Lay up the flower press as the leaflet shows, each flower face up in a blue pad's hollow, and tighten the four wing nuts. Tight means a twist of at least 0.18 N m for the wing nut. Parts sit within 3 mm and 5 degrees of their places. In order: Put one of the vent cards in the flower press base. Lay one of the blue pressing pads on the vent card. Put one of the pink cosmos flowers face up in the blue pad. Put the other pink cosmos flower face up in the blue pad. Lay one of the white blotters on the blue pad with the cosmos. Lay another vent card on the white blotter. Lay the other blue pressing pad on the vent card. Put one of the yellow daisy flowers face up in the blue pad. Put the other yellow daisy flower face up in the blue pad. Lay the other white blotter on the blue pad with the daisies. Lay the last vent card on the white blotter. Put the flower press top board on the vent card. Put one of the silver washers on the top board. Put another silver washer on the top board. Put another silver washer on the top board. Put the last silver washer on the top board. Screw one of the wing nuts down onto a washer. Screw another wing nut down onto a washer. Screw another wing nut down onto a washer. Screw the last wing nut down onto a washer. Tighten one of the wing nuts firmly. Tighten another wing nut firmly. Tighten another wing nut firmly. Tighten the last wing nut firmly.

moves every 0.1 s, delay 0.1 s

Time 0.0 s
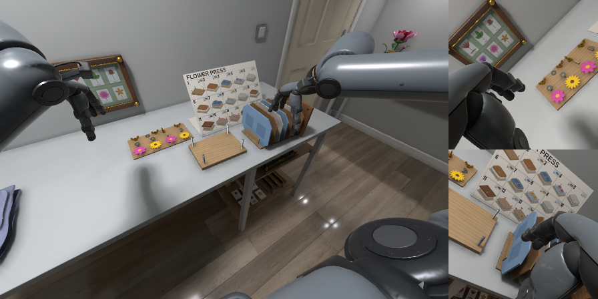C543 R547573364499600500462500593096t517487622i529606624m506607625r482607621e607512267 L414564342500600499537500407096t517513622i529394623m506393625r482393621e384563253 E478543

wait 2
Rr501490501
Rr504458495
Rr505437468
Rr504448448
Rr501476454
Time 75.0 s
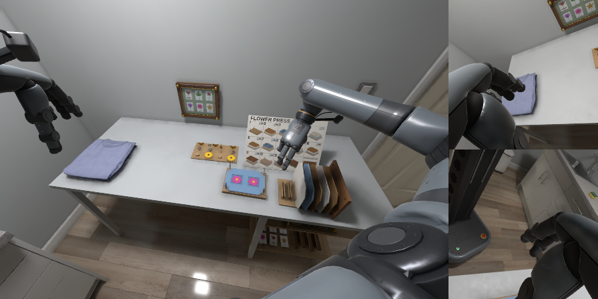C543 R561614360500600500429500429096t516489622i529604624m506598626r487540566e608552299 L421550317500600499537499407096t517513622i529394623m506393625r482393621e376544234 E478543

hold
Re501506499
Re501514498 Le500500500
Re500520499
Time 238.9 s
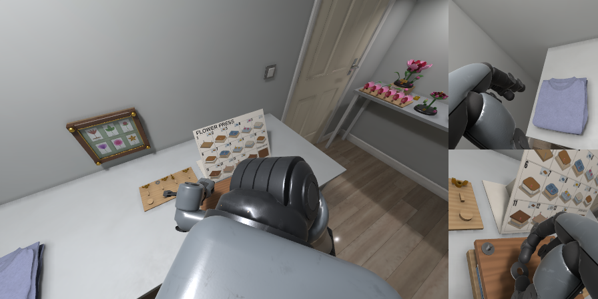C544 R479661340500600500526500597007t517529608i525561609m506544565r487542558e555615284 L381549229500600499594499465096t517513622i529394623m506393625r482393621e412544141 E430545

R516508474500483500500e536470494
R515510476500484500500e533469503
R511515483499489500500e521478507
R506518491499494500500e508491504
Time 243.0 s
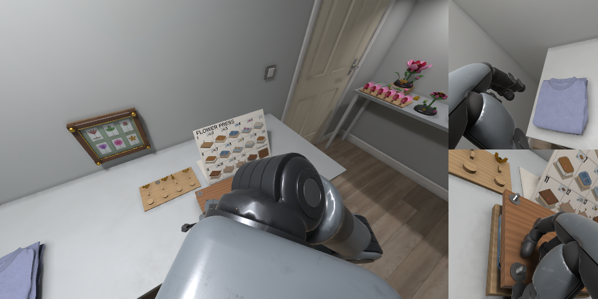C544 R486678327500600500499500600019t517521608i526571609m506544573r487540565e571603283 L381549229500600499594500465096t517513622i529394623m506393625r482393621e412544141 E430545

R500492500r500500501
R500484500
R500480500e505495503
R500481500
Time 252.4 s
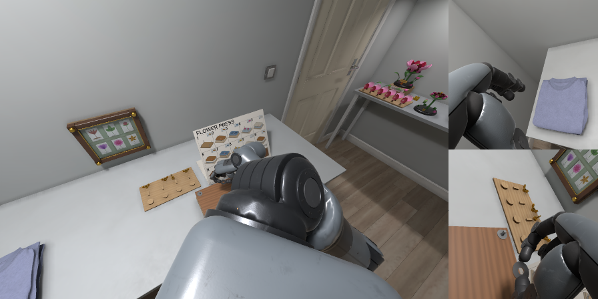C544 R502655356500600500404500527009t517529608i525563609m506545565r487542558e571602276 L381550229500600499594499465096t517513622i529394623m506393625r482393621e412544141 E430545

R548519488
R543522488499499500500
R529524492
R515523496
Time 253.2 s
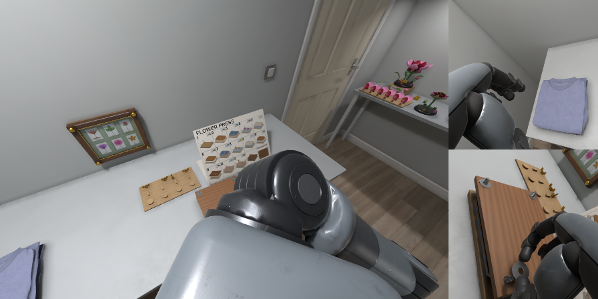C544 R526669349500600500403500525009t517529608i525563609m506545565r487542558e576594266 L381549229500600499594500465096t517513622i529394623m506393625r482393621e412544140 E430545

R502505498
R504510497
R502510499
R500508501
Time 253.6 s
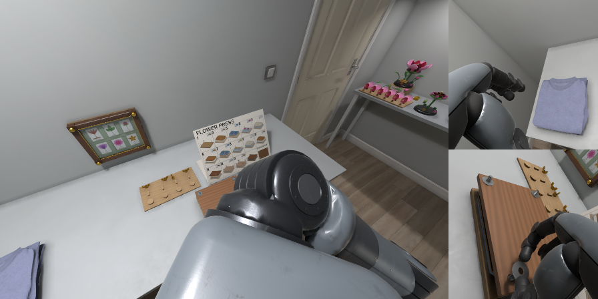C544 R527671348500600500403500524009t517529608i525563609m506545565r487542558e576594266 L381549229500600499594500465096t517513622i529394623m506393625r482393621e412544141 E430545

R500505501
R500501500501499500500
hold
R500500499500500500500
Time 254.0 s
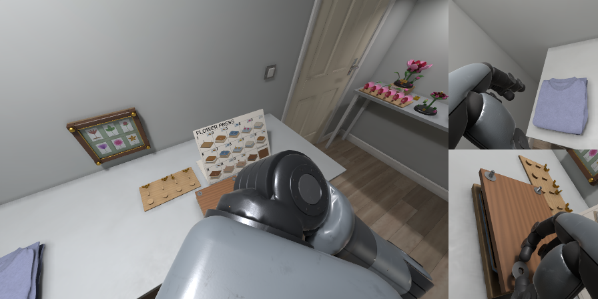C544 R527673349500600500403500524009t517529608i525563609m506545565r487542558e575595266 L381549229500600499594500465096t517513622i529394623m506393625r482393621e412544141 E430545

hold
hold
R499502502
R498503503
R499503502
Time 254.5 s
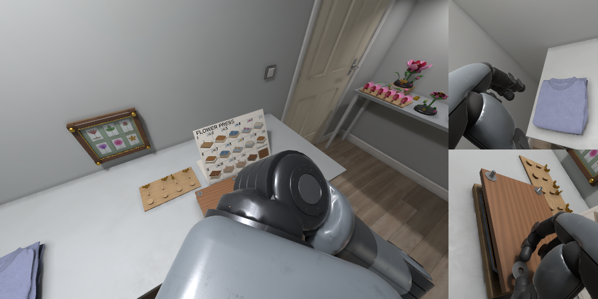C544 R527674349500600500403500524009t517529608i525563609m506545565r487542558e575595266 L381549229500600499594500465096t517513622i529394623m506393625r482393621e412544141 E430545

R500503501
R500503501
R500504500
R500506499
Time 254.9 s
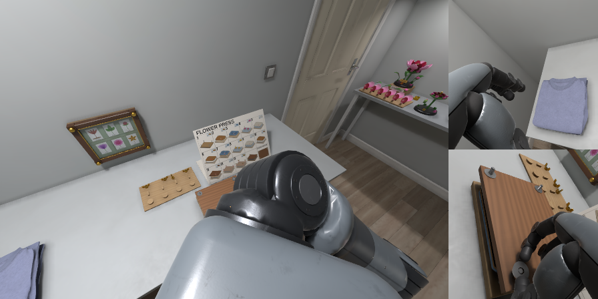C544 R527675349500600500403500524009t517529608i525563609m506545565r487542558e575596267 L381549229500600499594500465096t517513622i529394623m506393625r482393621e412544141 E430545

R500507499
R500504500
hold
hold
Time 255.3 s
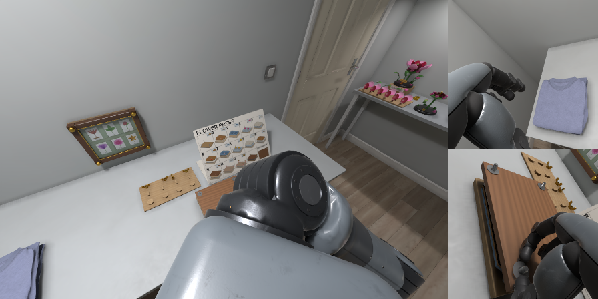C544 R527677349500600500403500524009t517529608i525563609m506545565r487542558e574597267 L381549229500600499594500465096t517513622i529394623m506393625r482393621e412544141 E430545

R500500500t500503499i500497498
Rt500501500i500499500
Rt500499500i500501500
Rt500498500i500502500
Rt500497500i500503500
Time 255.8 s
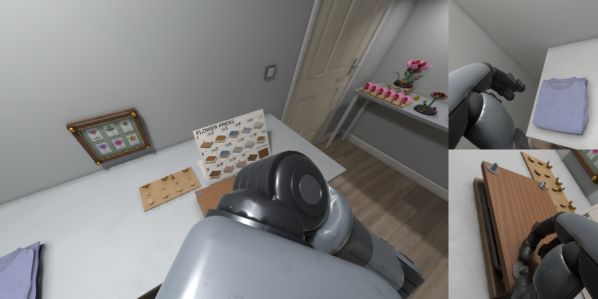C544 R527678349500600500403500524009t517528608i525563609m506545565r487542558e574597268 L381549229500600499594500465096t517513622i529394623m506393625r482393621e412544141 E430545

Rt500493500i501508500m500499504r500499504
Rm500499506r500499505
Rt500496500m500499507r500499506
Rm500500505r500499505
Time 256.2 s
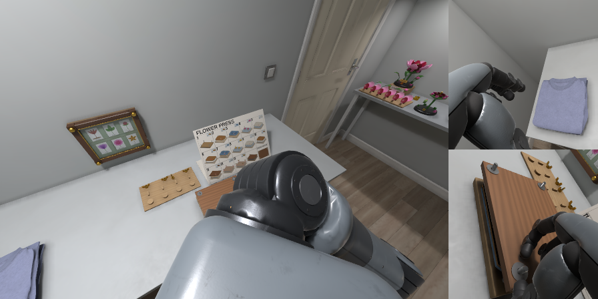C544 R527677349500600500403500524018t517522608i526570609m506544569r487541561e574597268 L381549229500600499594500465096t517513622i529394623m506393625r482393621e412544141 E430545

Rm500500503
R500498500m500500502r500500502
R500491500
R500484500r500500501
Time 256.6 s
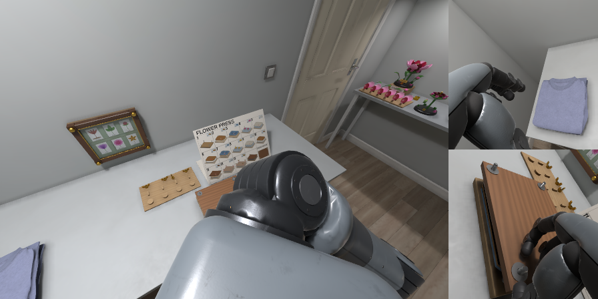C544 R527677349500600500403500524019t517521608i526571609m506544574r487540566e574597267 L381549229500600499594500465096t517513622i529394623m506393625r482393621e412544141 E430545

R501481500
R500482500
R500489500
hold
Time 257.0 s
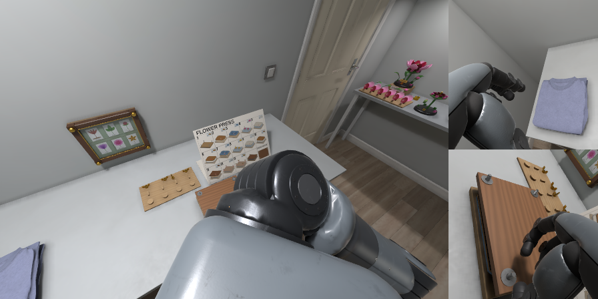C544 R527670349500600500403500524019t517521608i526571609m506544575r487540567e576594266 L381549229500600499594500465096t517513622i529394623m506393625r482393621e412544141 E430545

R500500500
hold
hold
Rt500498503i500504505
Rt500489512i501514514
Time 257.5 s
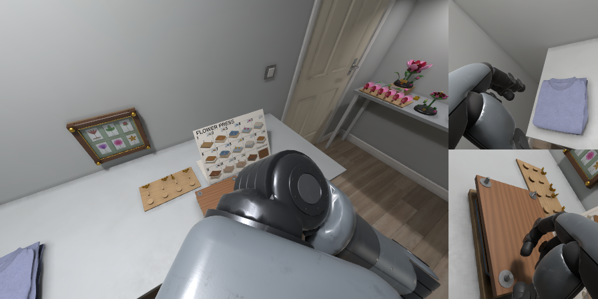C544 R527669349500600500403500524020t517521608i526571609m506544575r487540567e576594266 L381549229500600499594500465096t517513622i529394623m506393625r482393621e412544141 E430545

Rt500476515i502526515
Rt500473511i502528508
Rt500477503
hold
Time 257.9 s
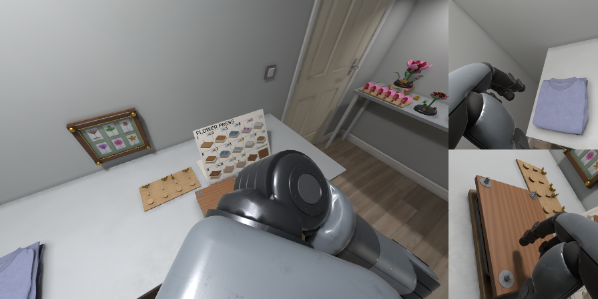C544 R527669349500600500403500524060t517496623i529602625m506544575r487540567e576594266 L381549229500600499594500465096t517513622i529394623m506393625r482393621e412544141 E430545

hold
Ri500501500
hold
R499499500t501502501i500497501
R491495502500503500500t500507502i499492501
R481492504500507500500t500512502i499488501
R471488506500511500500t500513501i499490500e489513496
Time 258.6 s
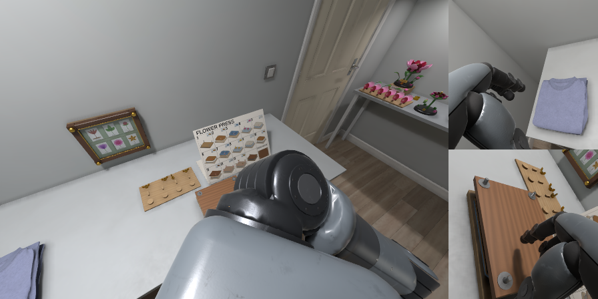C544 R525668350500600500403500526066t517490623i528600625m506544575r487540567e576594266 L381549229500600499594500465096t517513622i529394623m506393625r482393621e412544141 E430545

R462486507500513500500e484518497
R456486508500514500500i499494499e480522499
R454488509501514500500t500504498i499491499e477524503
R454491510501514500500t500508499i499490499e484519511
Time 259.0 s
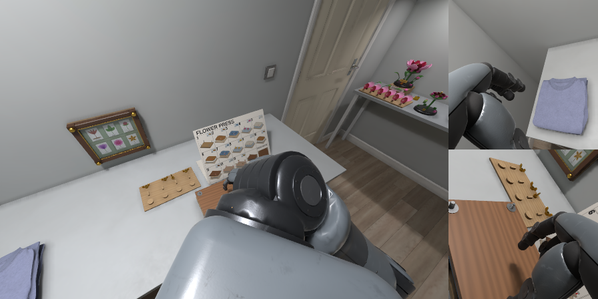C544 R510662353500600500410500543047t517503624i527589625m506544575r487540567e570601266 L381549229500600499594500465096t517513622i529394623m506393625r482393621e412544141 E430545

R454493510500514500500t500511500i499489500e491513520
R454495509500514500500t500511500i499488500e492512526
R453497509501514500500t500510500i499488500e489513529
R453499510501513500500t500508500i499488500e484515531
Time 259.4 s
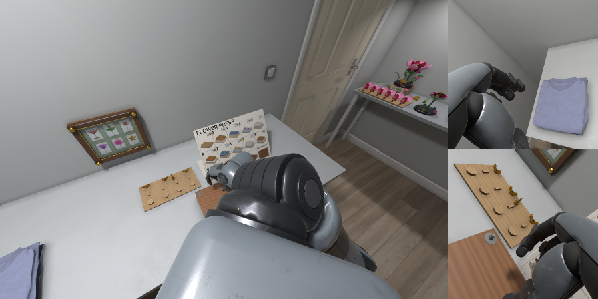C544 R489659357500600499421500561030t517513624i526575625m506544575r487540567e564609274 L381549229500600499594500465096t517513622i529394623m506393625r482393621e412544141 E430545

R453500510501513500500t500508500i499490500e473519526
R453500509501513500500t500509500i500495500e469519525
R453499509500513500500t500510500i500497500e463519522
R454499510500513501500t500502499i500495499e455520516
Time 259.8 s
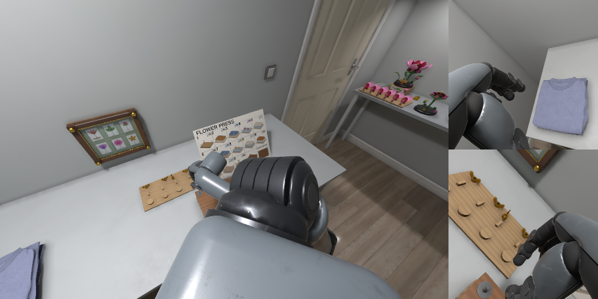C544 R468659361500600500434500575013t517523624i525563625m506544575r487540567e553616286 L381549229500600499594500465096t517513622i529394623m506393625r482393621e412544141 E430545

R453500509501513501500t501509497i499487496m500500498r500500498e453517514
R453500509501513500500t500503500i500500501m500500501r500501500e455512518
R453500509500513500500t500504499i500498499m500501500e457507522
R454502509500513500500t500510498i499494497m500500498r500500498e455504520
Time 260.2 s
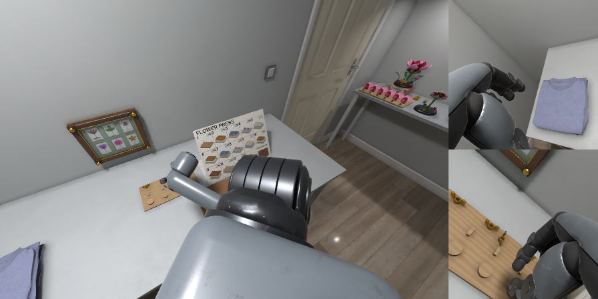C544 R447659365500600500451500587001t518532622i524554623m506544574r487540566e533624294 L381549229500600499594500465096t517513622i529394623m506393625r482393621e412544141 E430545

R454504510501513500500t499500501i500504501m500500501r500499500
R455508509501513500500m500500501
R455512508500513500500r500500502e454495513
R457517508500513501500e458491518
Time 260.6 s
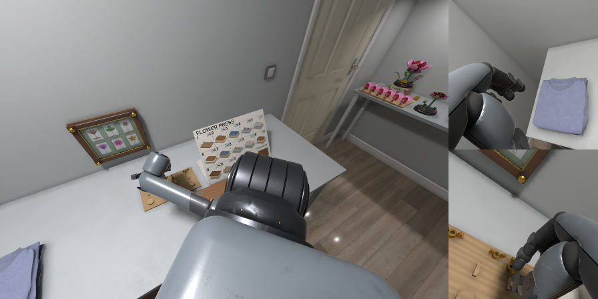C544 R427661369500600500469500595001t517534623i525558625m506544575r487540566e512624301 L381549229500600499594500465096t517513622i529394623m506393625r482393621e412544140 E430545

R460521509501514501500i500501500e458488515
R463525508501513500500
R467526507500512500500
R479525504500508501500
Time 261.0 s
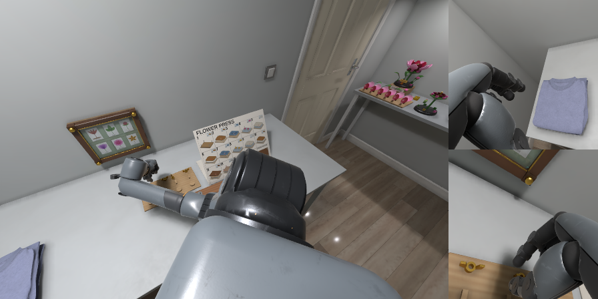C544 R409670373501600500489500599004t516532624i525561625m506544575r487540567e492619307 L381549229500600499594500465096t517513622i529394623m506393625r482393621e412544140 E430545

R491522501
R498514500500501501500
hold
hold
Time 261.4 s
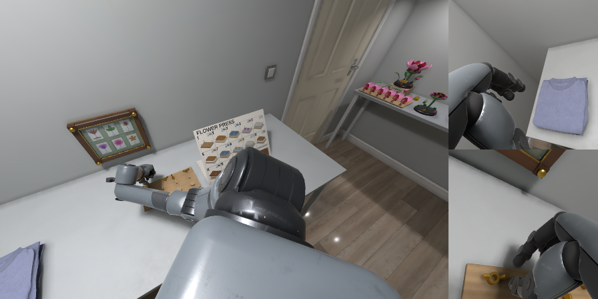C544 R403679374500600500497500600004t516532624i525561625m506544575r487540567e483615308 L381549229500600499594499465096t517513622i529394623m506393625r482393621e412544141 E430545

hold
R499506500500498500500
R498511500500496500500
R498512501500497500500
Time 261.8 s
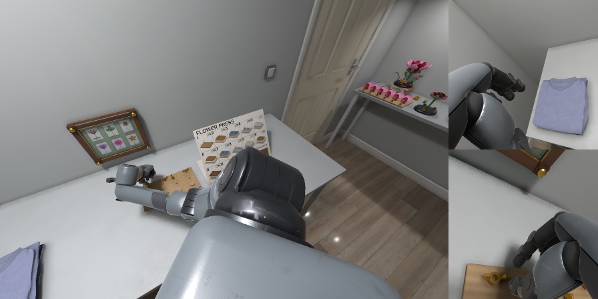C544 R402680374500600500496500600004t516532624i525561625m506544575r487540567e483615308 L381549229500600499594500465096t517513622i529394623m506393625r482393621e412544141 E430545

R499511501500498500500
R500510500
R500508500
R500504499
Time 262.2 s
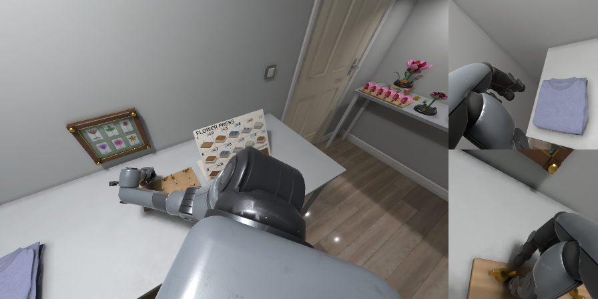C544 R402685374500600500493500600004t516532624i525561625m506544575r487540567e481614309 L381549229500600499594500465096t517513622i529394623m506393625r482393621e412544141 E430545

R500501499
hold
Rt500503500i499496500
Rt500505500i499494500
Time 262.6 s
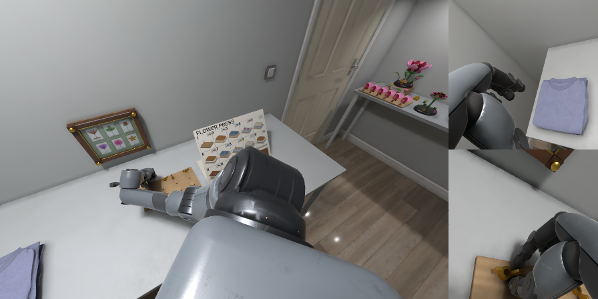C544 R402686374500600500493500600004t516532624i525561625m506544575r487540567e481614309 L381549229500600499594500465096t517513622i529394623m506393625r482393621e412544141 E430545

Rt500505500i499494500
Rt500505500i499493500
Rt500505500i499494500
Rt500505500
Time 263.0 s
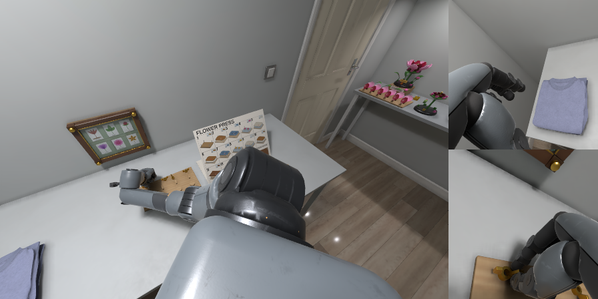C544 R402686374500600500493500600000t516537624i524555626m506544575r487540567e481614309 L381549229500600499594500465096t517513622i529394623m506393625r482393621e412544141 E430545

Rt501503499i500494498
Rt501508497i499490496m500500498r500500498
Rt502512495i499485494m500500497r500500497
Rt503514495m500500497
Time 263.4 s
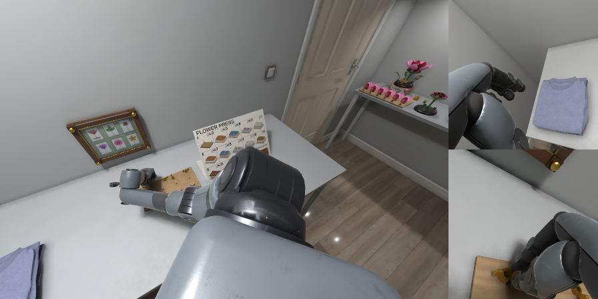C544 R402686374500600500493500600000t516538624i524552625m506544574r487540566e481614309 L381549229500600499594500465096t517513622i529394623m506393625r482393621e412544141 E430545

Ri499486494m500500497r500500497
Rm500500497r500500497
Rm500500497r500500497
Rm500500497r500500497
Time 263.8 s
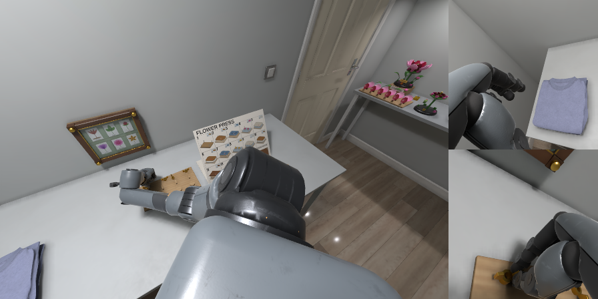C544 R402686374500600500493500600000t515539623i524551625m506544570r487540562e481614309 L381549229500600499594500465096t517513622i529394623m506393625r482393621e412544141 E430545

hold
R500499500m500500497r500501497
R502494500500499500500
R507488499500497500500
R518487496500492500500m500500497r500501498
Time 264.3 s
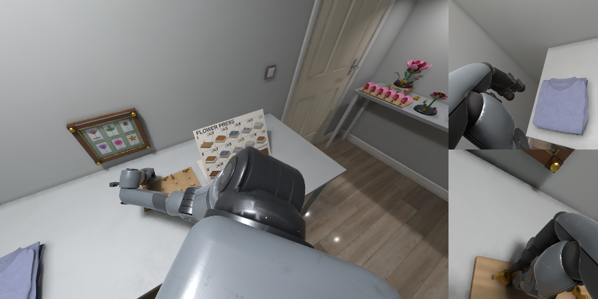C544 R402685374500600500492500600000t515539623i524551625m506544566r487541558e482614308 L381549229500600499594499465096t517513622i529394623m506393625r482393621e412544141 E430545

R529487494500488500500
R538487493500485500500
R542486492500483500500e558513496
R544485491500482499500e560507497
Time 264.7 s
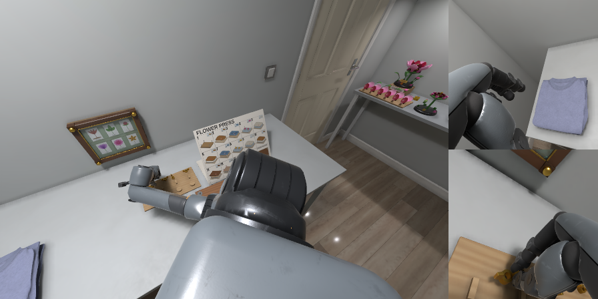C544 R413679372500600500476500597000t515539623i524551625m506544563r487542557e500621306 L381549229500600499594499465096t517513622i529394623m506393625r482393621e412544141 E430545

R544485489500482499500e558502497
R545485490499483500500e558496497
R546485490499483500500e557491498
R546485491500483499500e557486500
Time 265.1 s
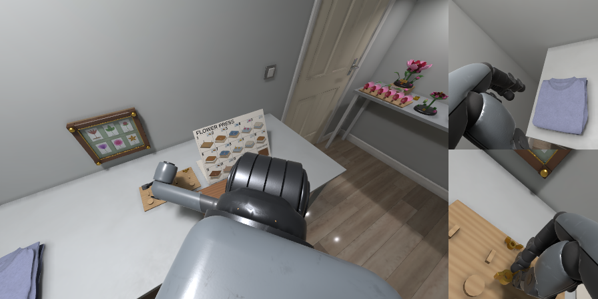C544 R433672367500600501451499587000t515539623i524551625m506544563r487542556e526623304 L381549229500600499594499465096t517513622i529394623m506393625r482393621e412544141 E430545

R546485491500483499500
R545485491499483500500
R543486491499482500500t505513495m500501500r500501500
R541487491499482500500
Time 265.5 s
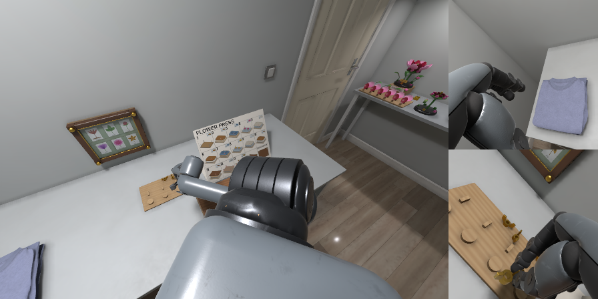C544 R453665363500600501430499572000t515539623i524551625m506544563r487542556e550614304 L381549229500600499594499465096t517513622i529394623m506393625r482393621e412544141 E430545

R538489492499484500500
R528498494499488500500
R516507497499493499500
R507507500
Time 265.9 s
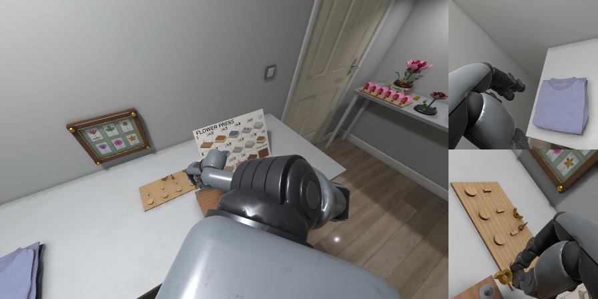C544 R469662360500600501415499553000t515539623i524551625m506545563r486543556e568600305 L381549229500600499594500465096t517513622i529394623m506393625r482393621e412544141 E430545

hold
R500501500500500500500
hold
hold
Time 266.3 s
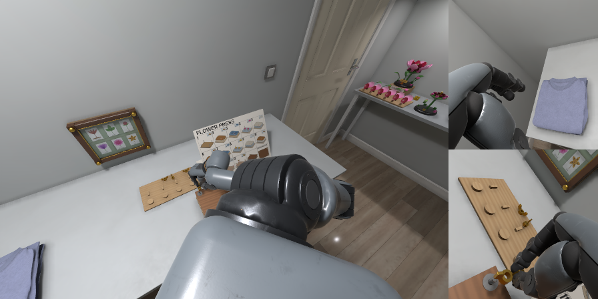C544 R471663360501600501414500551000t515539623i524551625m506545563r486543556e569599305 L381549229500600499594499465096t517513622i529394623m506393625r482393621e412544141 E430545

R499504500500500504500
R499509500500500508500
R500512500501500507500
R500511500501500505500
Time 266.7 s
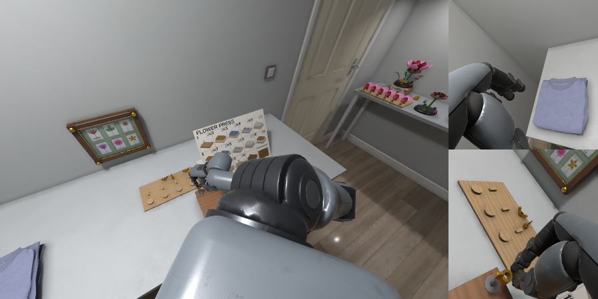C544 R471665360495600501414495551000t515539623i524551625m506545563r486543556e570599303 L381549229500600499594500465096t517513622i529394623m506393625r482393621e412544141 E430545

R500506499
R500502500500501501500
hold
hold
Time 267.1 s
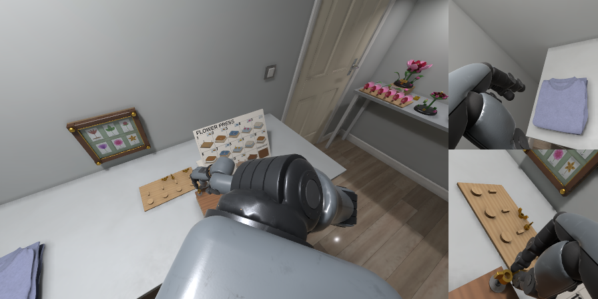C544 R470669359490599501415491551000t515539623i524551625m506545563r486543556e569600301 L381549229500600499594500465096t517513622i529394623m506393625r482393621e412544141 E430545

R500500500
R500501500
R500503500
R500505500
R500506500
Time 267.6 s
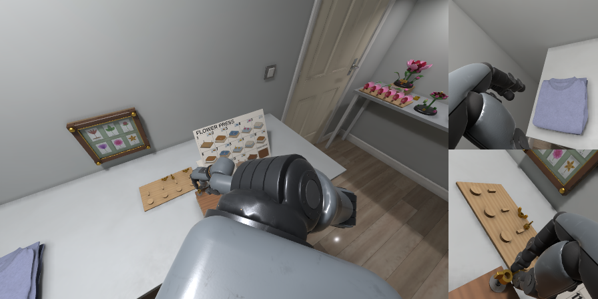C544 R470669360490599502415491552000t515539623i524551625m506545563r486543556e569601301 L381549229500600499594500465096t517513622i529394623m506393625r482393621e412544141 E430545

R500506500
Rt506514496
hold
hold
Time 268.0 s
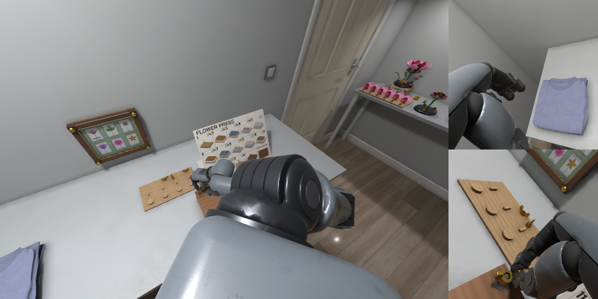C544 R470671360490599502415490552000t516539623i524551625m506545563r486543556e568602301 L381549229500600499594500465096t517513622i529394623m506393625r482393621e412544141 E430545

hold
R501501500500500499500t504511496i499490496
R503500498500500498500t502504499i500497499
R506500497500500498500t500499500i500500499
R508499495499500498500t500498500i500500499
